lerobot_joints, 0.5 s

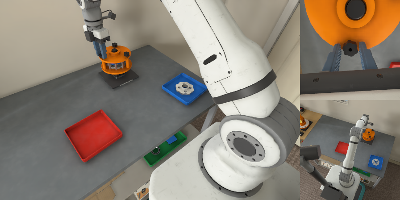R joints -5 45 75 0 60 83, 705 52 152, 0 0 -100, -98 -21 0, 32. Torso joints 481. Base. Camera 44 282 541, 55 -43 -72, -61 -80 0
{"j1.pos": -4.6, "j2.pos": 44.8, "j3.pos": 75.3, "j4.pos": -0.1, "j5.pos": 60.0, "j6.pos": 82.8, "grip.pos": 29, "t1.pos": 481.4, "forward.pos": 0.0, "left.pos": 0.0, "turn_left.pos": 0.0}

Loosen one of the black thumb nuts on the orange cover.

{"j1.pos": -4.6, "j2.pos": 44.7, "j3.pos": 75.5, "j4.pos": -0.1, "j5.pos": 59.9, "j6.pos": 129.2, "grip.pos": 0, "t1.pos": 481.4, "forward.pos": 0.1, "left.pos": 0.0, "turn_left.pos": 0.0}
